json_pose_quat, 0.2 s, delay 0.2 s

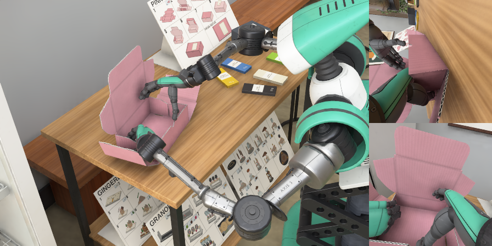R 657 49 103, 34 33 -88, 89 -41 19, 96, tips 14 -20 118, 21 115 118, 4 116 120, -12 116 116, -28 113 96. L 705 172 22, 72 -16 -67, 19 98 -3, 0, tips 12 -39 124, 21 -53 125, 4 -53 125, -13 -52 122, -27 -53 110. Base. Camera 213 1254 1040, 22 -75 -62, -97 -24 -6
{"right": {"position": [0.657, 0.049, 0.103], "rotation": [0.042, -0.803, -0.543, -0.240], "gripper": 0.096, "thumb": [0.014, -0.020, 0.118], "index": [0.021, 0.115, 0.118], "middle": [0.004, 0.116, 0.120], "ring": [-0.012, 0.116, 0.116], "little": [-0.028, 0.113, 0.096]}, "left": {"position": [0.705, 0.172, 0.022], "rotation": [0.401, 0.079, 0.911, -0.052], "gripper": 0.000, "thumb": [0.012, -0.039, 0.124], "index": [0.021, -0.053, 0.125], "middle": [0.004, -0.053, 0.125], "ring": [-0.013, -0.052, 0.122], "little": [-0.027, -0.053, 0.110]}, "base": [0.000, 0.000, 0.000]}

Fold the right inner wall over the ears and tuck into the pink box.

{"right": {"position": [0.647, 0.017, 0.122], "rotation": [0.000, -0.737, -0.652, -0.179], "thumb": [0.015, -0.021, 0.118], "index": [0.021, 0.116, 0.119], "middle": [0.004, 0.116, 0.119]}, "left": {"position": [0.707, 0.172, 0.010], "rotation": [0.403, 0.081, 0.910, -0.054], "thumb": [0.017, -0.051, 0.120], "index": [0.021, -0.047, 0.123], "middle": [0.004, -0.050, 0.124], "ring": [-0.013, -0.051, 0.121], "little": [-0.027, -0.052, 0.109]}, "base": [0.000, 0.000, 0.001]}
